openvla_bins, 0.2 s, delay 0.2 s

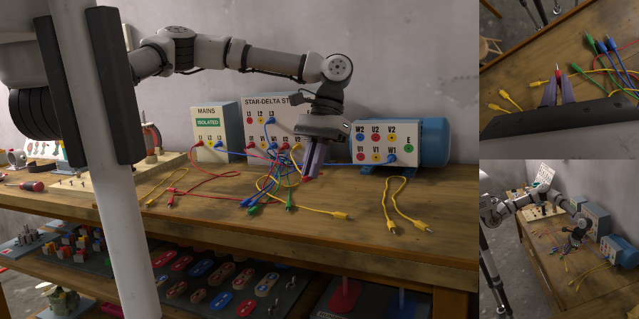R 149 26 835, -27 96 -9, -67 -12 74, 10. Base. Camera 343, -11 -96 -26

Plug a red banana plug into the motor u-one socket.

136 119 135 135 175 140 0 128 128 128
